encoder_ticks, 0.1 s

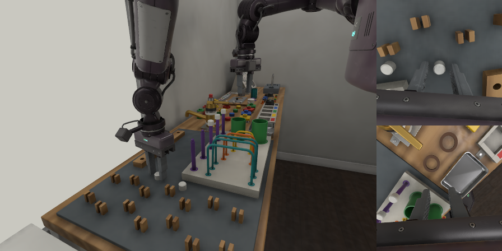R joints 132 65 -132 120 -79 12 5, 406 -306 190, 1 0 -100, -70 -71 0, 30. L joints 97 17 -127 76 -57 14 46, 549 126 29, 0 0 -100, 97 -25 0, 36. Torso joints 736. Base. Camera 249 496 327, 44 -83 -33, -89 -45 -5
3549,2786,550,3418,1149,2188,2108,30,3147,2243,603,2909,1398,2208,2577,36,736,0,0,2048

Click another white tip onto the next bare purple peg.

3549,2786,550,3418,1149,2188,2108,30,3139,2241,602,2903,1404,2204,2575,0,736,0,0,2048
